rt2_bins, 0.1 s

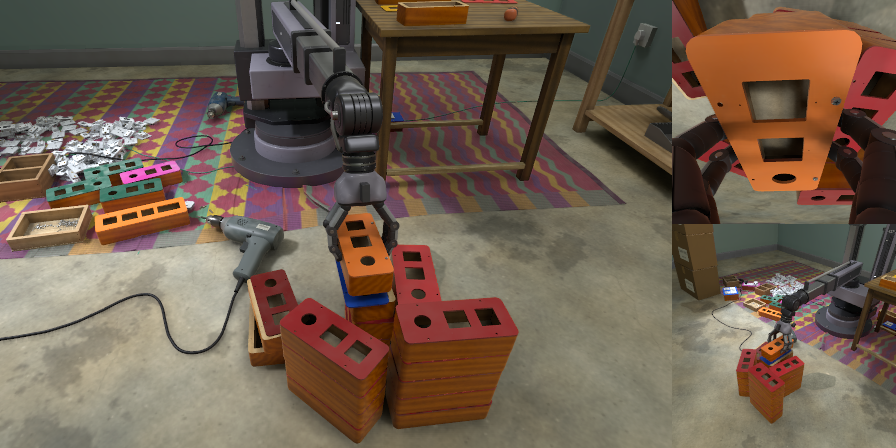R 855 96 240, 32 2 -95, -4 100 0, 73, tips 18 -47 147, 18 42 146, -18 43 146, -18 -46 146. Camera 1476 -30 762, -80 10 -59, 12 99 1

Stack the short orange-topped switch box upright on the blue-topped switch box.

0 128 129 128 128 128 128 139 128 128 128 128 128 128 128 128 128 128 128 128
